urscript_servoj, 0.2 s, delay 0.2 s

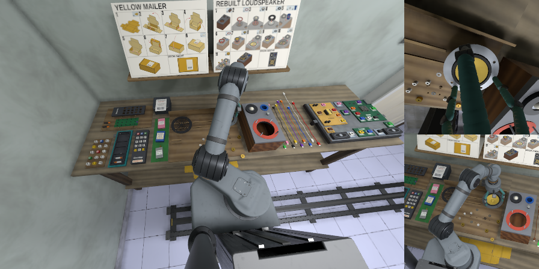R joints -48 72 54 77 -16 58 -99, 577 -63 893, -1 0 -100, 87 -50 -1, 118. Torso joints 793. Base. Camera 8 162 1613, 52 -5 -85, -10 -100 0
servoj([-0.8431, 1.2524, 0.9373, 1.3397, -0.2796, 1.0201, -1.7270])
rq_move(21)
set_torso([0.793])
set_base([0.000, 0.000, 0.0000])

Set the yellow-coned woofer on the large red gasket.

servoj([-0.8425, 1.2516, 0.9380, 1.3386, -0.2796, 1.0207, -1.7212])
rq_move(65)
set_base([0.000, 0.000, 0.0001])
